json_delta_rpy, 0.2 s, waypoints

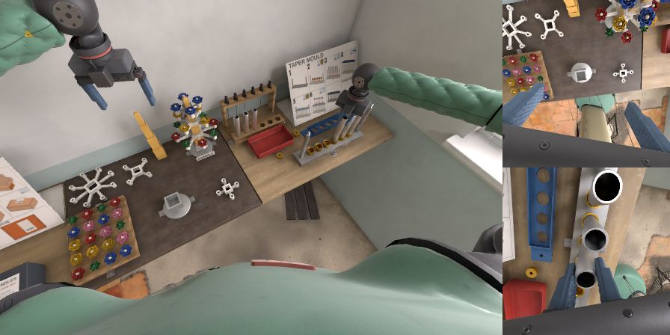R 724 -471 169, 0 0 -100, -72 -70 0, 25. L 588 250 464, 0 0 -100, 0 -100 0, 110. Base. Camera 133 -10 839, 52 -6 -85, -12 -99 0

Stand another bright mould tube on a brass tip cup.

{"right": {"position": {"x": -0.1, "y": 0.1, "z": 0.1}, "rotation": {"roll": 0.1, "pitch": 0.1, "yaw": 0.0}, "grip": 0.36}, "left": {"position": {"x": -0.4, "y": 0.2, "z": 0.2}}}
